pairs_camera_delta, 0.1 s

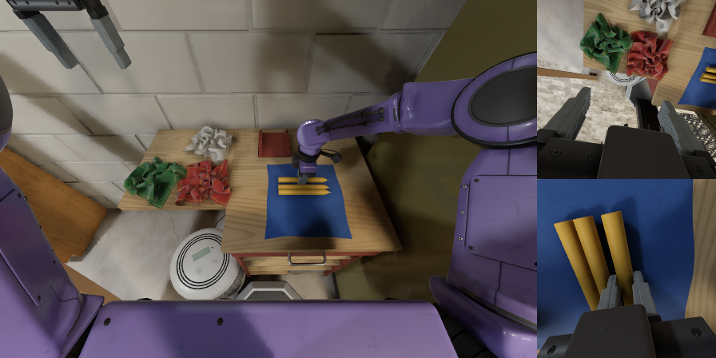R 123 -2 663, -1 58 81, 0 -81 58, 20. L -332 -229 343, 0 58 81, 100 0 1, 94. Base. Head 0 54. Camera 1411, 0 -58 -81

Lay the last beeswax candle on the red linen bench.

R: position x=+0 y=+5 z=-3 grip=-4 | L: position x=+0 y=+0 z=+0 | base forward=+0 left=+0 turn_left=+0.0 | head pan=+0.0 tilt=-0.1
